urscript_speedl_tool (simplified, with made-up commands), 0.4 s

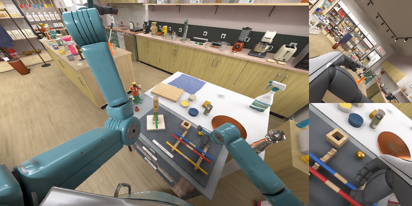R 270 584 259, -33 93 -18, 61 36 71, 20, tips 16 29 124, 24 64 125, 6 64 125. L -196 16 496, 27 -5 96, 96 0 -27, 96, tips 15 12 123, 21 -106 124, 4 -106 125. Base. Camera 671, 0 69 72, 100 0 0

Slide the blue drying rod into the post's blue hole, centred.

right: speedl(in_tool([-0.007, 0.012, 0.027, 0.01, 0.01, 0.03]), a=5)
right: rq_move(202)
right: set_thumb([0.000, 0.000, 0.000])
right: set_index([0.000, 0.000, 0.000])
right: set_middle([0.000, 0.000, 0.000])
left: speedl(in_tool([0.000, 0.000, 0.000, 0.00, 0.00, 0.00]), a=5)
left: rq_move(0)
left: set_thumb([0.000, 0.000, 0.000])
left: set_index([0.000, 0.000, 0.000])
left: set_middle([0.000, 0.000, 0.000])
set_base([0.000, 0.000, 0.000])
